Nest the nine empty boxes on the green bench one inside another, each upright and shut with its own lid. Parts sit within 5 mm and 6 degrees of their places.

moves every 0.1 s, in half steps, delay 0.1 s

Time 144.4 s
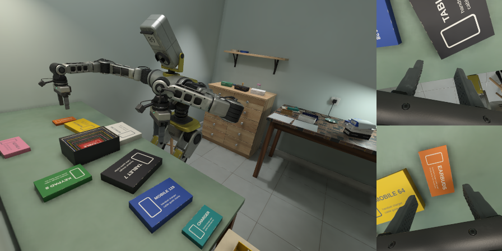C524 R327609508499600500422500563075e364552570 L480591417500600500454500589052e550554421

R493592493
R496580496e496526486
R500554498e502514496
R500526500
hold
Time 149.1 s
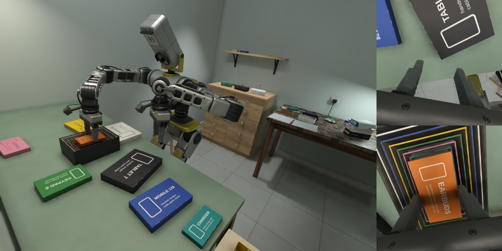C524 R400611437492600500421494561059e391550507 L480591417500600500454500589052e550554421

R502506502500500502509
R504506502500500500509
R502506500
R502508498500500500509
R498504500
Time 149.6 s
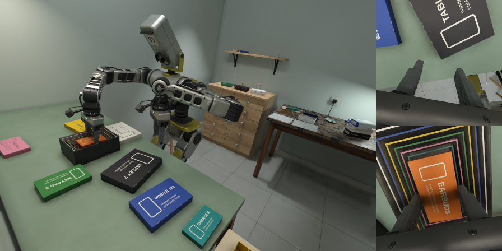C524 R401614437491600500421493561060e391551507 L480591417500600500454500589052e550554421

R496502500
R496500500498500496509
R496502502495500493500
R496502502495500491500
R496504500497500492500
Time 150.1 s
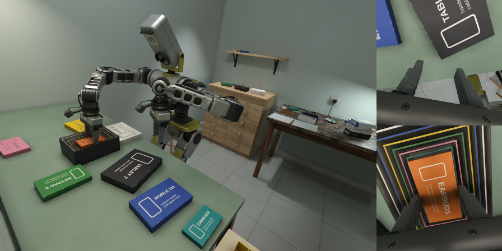C524 R400614437495600497421498561060e388552509 L480591417500600500454500589052e550554421

R498504498501500494500
R500502498504500496500
R502500498504500496500
R500502500504500496500
R500502500504500498500
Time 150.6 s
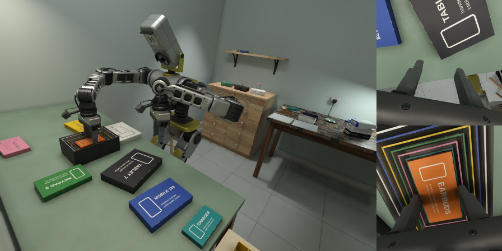C524 R399615437499600499421500562060e389554508 L480591417500600500454500589052e550554421

R500500500502500500510
R500500500500500500506
hold
R500492500
R500486500
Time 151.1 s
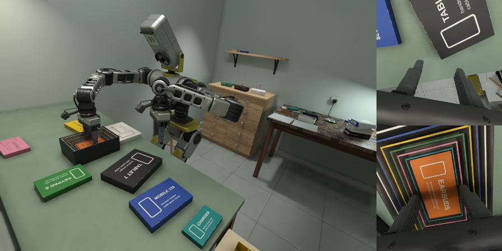C524 R399614437500600500421500561066e390554508 L480591417500600500454500589052e550554421

R500488500
hold
hold
hold
R500484500 L518504480500496500536
R498466502e500478500 L535508456500492500500
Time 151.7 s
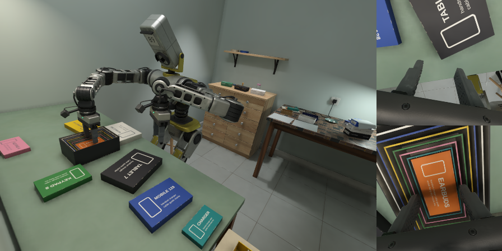C524 R399613437500600500421500561066e390553508 L480591417500600500454500589052e550554421

R494450519500498500500e484464518 L553512433500486500500
R485444542500496500500 L561514422500484500500
R472458568500494500500 L567514418500484500500
R468476586500492500500 L567514418500484498500
R465486595500492500500 L567514418500484498500
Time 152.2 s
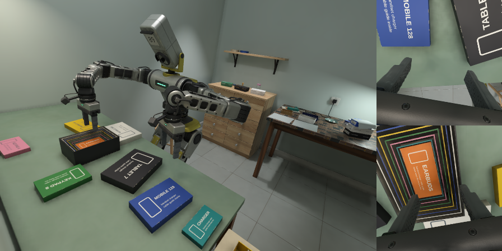C524 R395601450500600500419500558066e379545521 L497595395500600500442500581088e560555426

R463488595502492500500e446488591 L567514418500484500500
R463488595502490500500e456488588 L567516416498484500500
R465488595502490500500e461492595 L567516416498482498500
R465488595500490500500 L567514418498482498500
R463488597502490500500 L565514418500484500500
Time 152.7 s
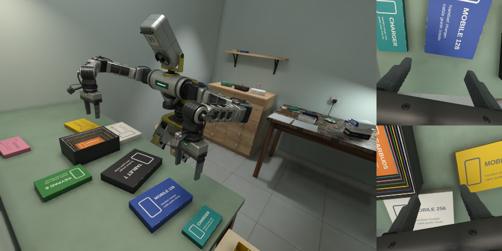C524 R386597473500600499414500552066e369543540 L513599375500600500431500572088e562556427

R463486597502492500500 L565514416500484500500
R463486595502492500500 L563514418498484498500
R463488595500490500500 L552512431498486498500
R465488595500490500500 L538510449498490500500
R465488595502492500500e509506598 L519504472e481490490
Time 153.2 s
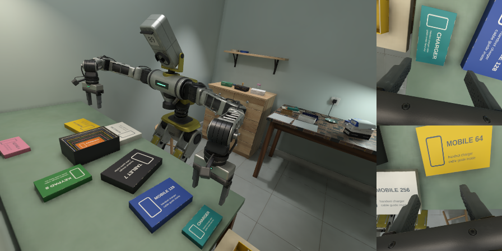C524 R376594501499600499410500543066e365545573 L530603354500600501421499561088e552557422

R466488591502492500500 L505500489
R471490576502492500500
R479492557
R489496529500498500500
R497498508
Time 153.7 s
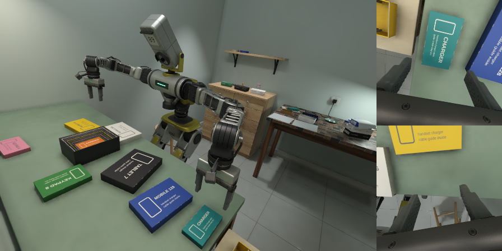C524 R370591519500600499408500539066e369548590 L530603353500600500421500561088e551555421

hold
R500500498502500500500
R500500500
L500504500
L498528496
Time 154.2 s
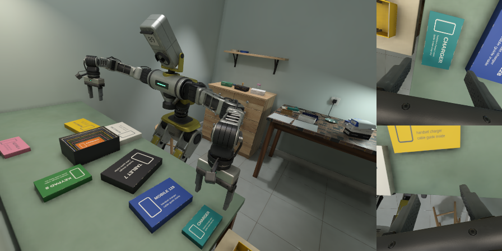C524 R370591519500600500408500538066e369548590 L530603353500600500421500561088e551555422

L495556493
L495580491
L495590493
L497576494
L498552498
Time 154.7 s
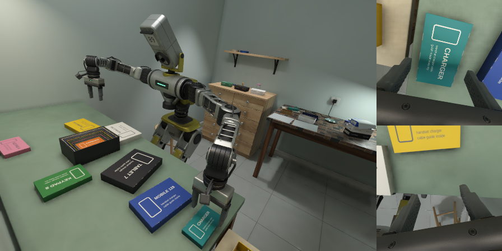C524 R370591519500600500408500539066e369548590 L529622351500600500421500561088e548562420

L500526500
hold
hold
hold
L500500500500498500481
hold
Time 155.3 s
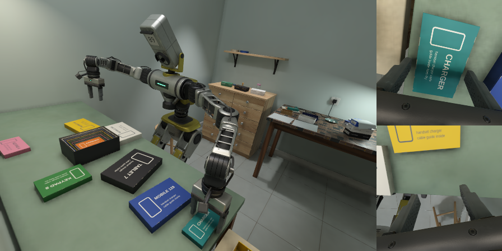C524 R370591519500600500408500539066e369548590 L529626351500600500420500561086e548563420

hold
hold
L500496500
L500488500
L500466500500500500496
L500438500
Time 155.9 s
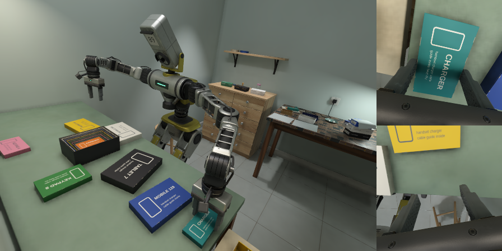C524 R370591519500600500408500539066e369548590 L529624351500600500420500560072e548562420

L496414502
L491402505
L472416517
L444446537e513482507
L423474551e513486509
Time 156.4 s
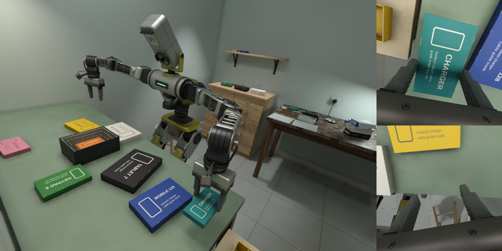C524 R370591519500600500408500539066e369547590 L525602354500600500420500560071e551556421

L414492558502502500500e508496503
L412502559
L410504559
L410502559
L410500559
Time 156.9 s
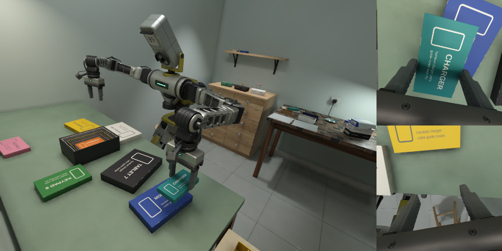C524 R370591519500600500408500539066e369548590 L502601369501600500421501561071e550556421

L410502559
L412502559
L412502559e462496486
Re500496502 L412502559e456494485
L412502559e448496486
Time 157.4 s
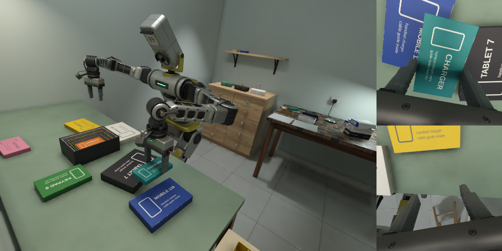C524 R370591519500600500408500539066e369547590 L479601385500600500421500561071e541556418

L412502557
L410500557
L412500559
L412502559500502500500
L412502559
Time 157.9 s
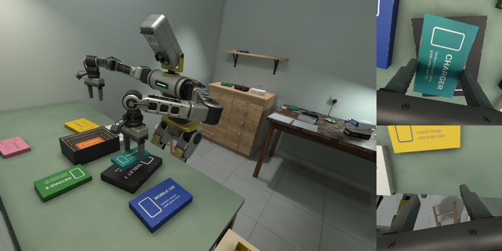C524 R370591519500600500408500539066e369548590 L455601401501600500421500561071e523556415

L412500559e422496501
L412500557e418494506
L412500557e419494512
L412502559e415498516
Re502496500 L412500559e416496522
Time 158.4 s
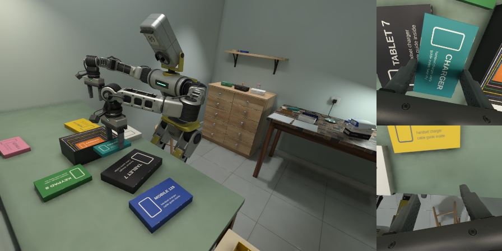C524 R370591519500600500408500539066e369547590 L432602417501600500421501561071e501555417

L412502559e415498528
Re500508500 L412502557e413498534
L410500559e413494545
L419502552
L436498542
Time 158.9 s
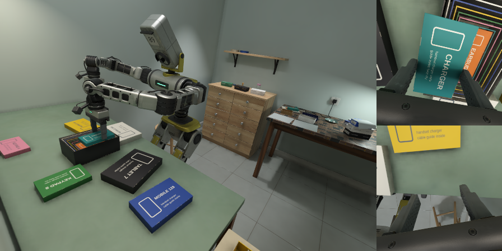C524 R370591519500600500408500539066e369548590 L408602433501600500421501562071e477554428

L461500527500502502500
L483502512
hold
L500500500
hold
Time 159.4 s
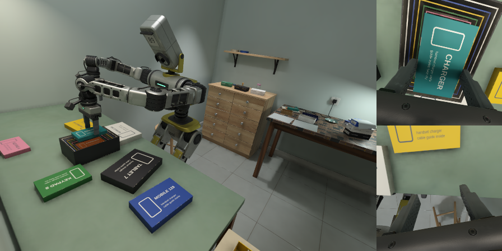C524 R370591519500600500408500539066e369548590 L401602438500600500422500562071e473554432

L500508500500500498509
L500522498499500494500
L500534498499500492500
L500534498499500492509
L498528500501498494509
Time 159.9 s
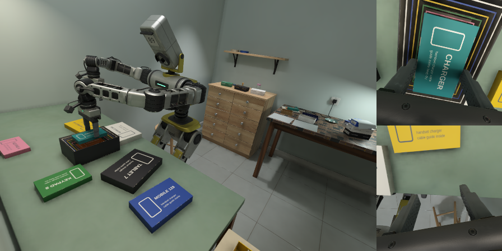C524 R370591519500600500408500539066e369548590 L401607438504600500422504562072e470557433

L498518500501498494509
L498510500500500496509
L496504500500502498509
L496506500500500500509
L498508500
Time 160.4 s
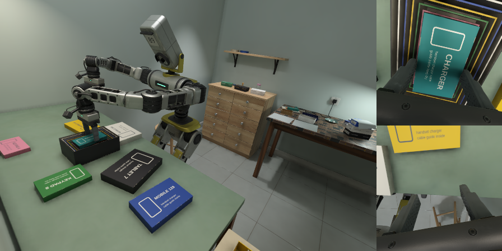C524 R370591519500600500408500539066e369548590 L400611438508600500422506562073e468558436

L500508500500500500509
L504504500
L504502500500500502500
L504500498503500506509
L504502498503500508500
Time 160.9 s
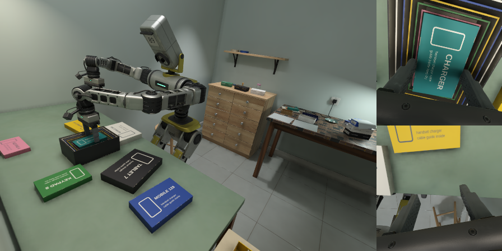C524 R370591519500600500408500539066e369548590 L401612438507600501422505562073e469559434

L504504500503500508500
L502504502501500506500
L500502502
L500502502498500502500
L502502500496500502500
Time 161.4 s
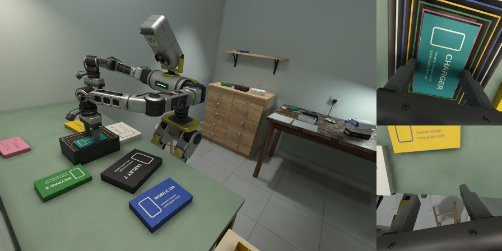C524 R370591519500600500408500539066e369548590 L401613438502600502421500562073e472560432

L502502500496500502500
L500502500498500502500
L500502500498500502510
L500500500500500500506
hold
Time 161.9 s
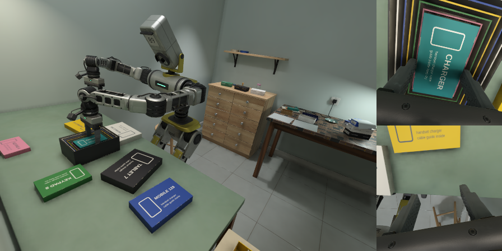C524 R370591519500600500408500539066e369548590 L401614438500600500421500562082e473561431

hold
L500496500
L500488500e498488500
L500484500e500486500
Le498492500
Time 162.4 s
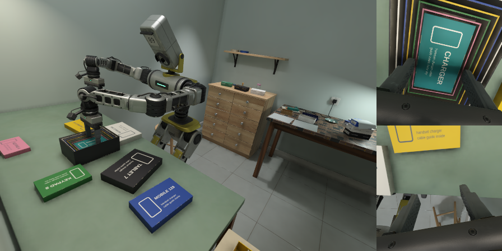C524 R370591519500600500408500539066e369547590 L401612438500600500421500562079e473559431

hold
hold
hold
R480504514500498500536 L500482500
R457510529500494500500 L504466500
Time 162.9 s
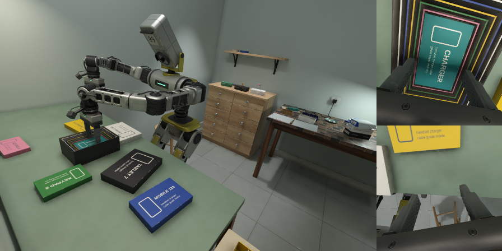C524 R369591519500600500408500538067e369547590 L402611438500600500421500562079e473559431

R437514546500492500500 L530454495500504500500
R426516553500490500500 L559454485500510500500
R420516558500490500500 L582466476500512500500
R418518558500488500500 L594480477500514500500e591492453
R418518558500488502500 L602486476500516500500e596490459
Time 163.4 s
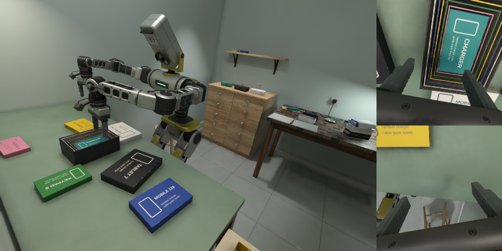C524 R349596534501600500404501529102e373552601 L417600434500600499427500568079e488554422

R418518558500490502500e510508519 L604486474500516498500
R418516558500490502500e508500513 L604486474502516498500
R418518558500488502500 L602484474502516500500
R418520558500488500500 L602488474502516500500
R420518554500490500500 L602486476500516498500
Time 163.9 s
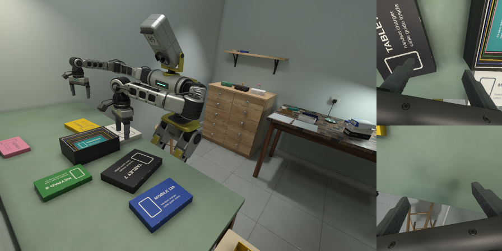C524 R327601550501600500402501519102e375554604 L445596426499600500438499578079e516553415

R435514544500492502500 L602486476500516498500
R451510532500492502500 L602484474500516498500
R474504517 L602486474502516498500
L598486474502516500500
L582490478500514500500
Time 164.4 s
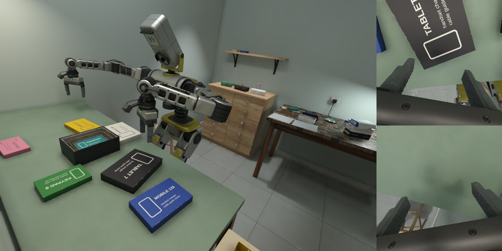C524 R317603558500600500401500514102e373554601 L469593420500600500449500586079e537553417

L561492485500510498500
L531496492
hold
hold
hold
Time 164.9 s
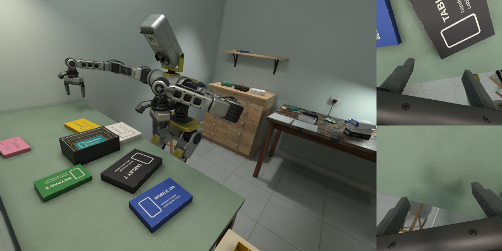C524 R317603558500600500401500514102e374554602 L480591417500600500454500589079e550554421

B500500502
B500500506
B500500512
B500500519
B500500526
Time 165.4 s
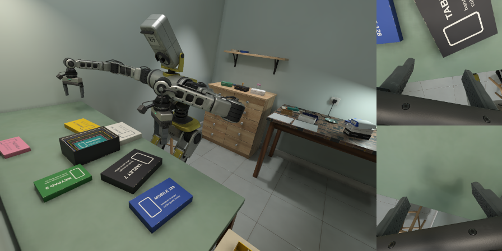C524 R316603553500600500401500512102e372554600 L483591417500600500452500588079e552554422

R500500498 L502500500 B500500532
B500500538
R500500498 B500500545
R500500498 B500500550
L502500500 B500500555
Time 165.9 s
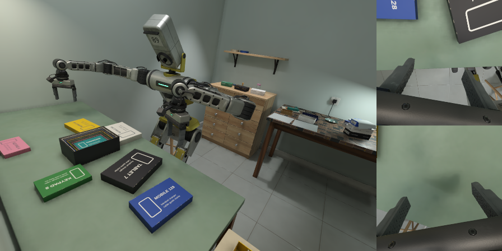C524 R316603526500600500400500496102e363554579 L502591418500600500439500579079e570554434

B500500560
B500500565
B500500569
R500500498 B500500573
B500500576
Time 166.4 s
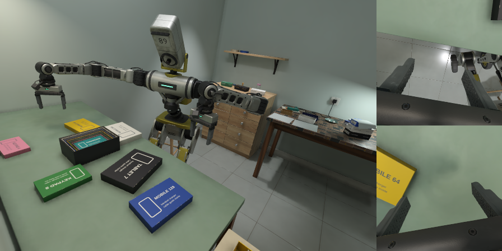C524 R323603484500600500404500472102e356554547 L531591425500600500421500562079e592554458

B500500579
B500500582
B500500584
B500500585
B500500585
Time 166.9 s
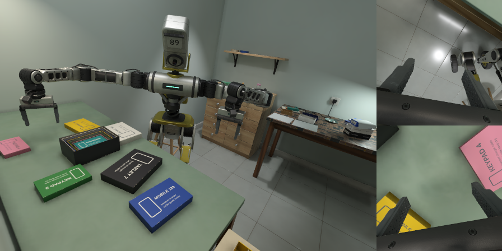C524 R347603436500600500417500444102e359554507 L562591443500600500406500535079e611554493

B500500586
B500500586
R502498500 B500500585
B500500584
B500500582
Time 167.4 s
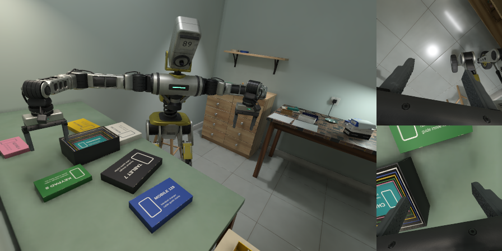C524 R381603400500600500437500423102e371554475 L586591468500600500400500507079e618554526

B500500580
R498500500 B500500577
B500500574
B500500571
B500500567
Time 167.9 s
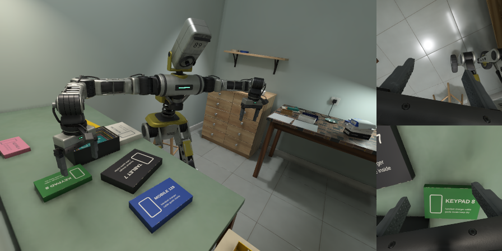C524 R429603374500600500464500407102e399554439 L602591502500600500403500475079e614554571

B500500562
B500500556
R498500500 B500500551
B500500546
B500500541
